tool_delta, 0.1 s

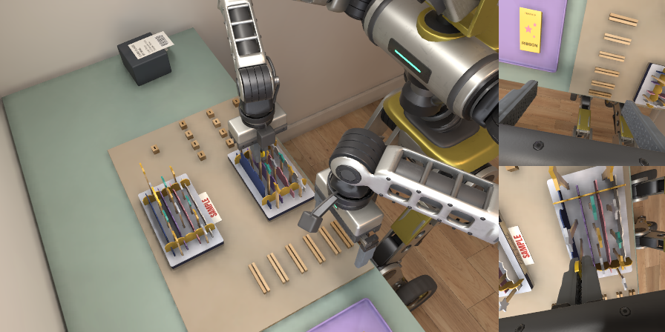R -22 785 613, 0 100 0, 88 0 47, 3. L 116 699 374, 0 100 0, -46 0 89, 110. Base. Camera 920, -4 80 60, 100 6 0

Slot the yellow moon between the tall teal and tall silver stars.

R500499500500500500497 L500500500 B500500500
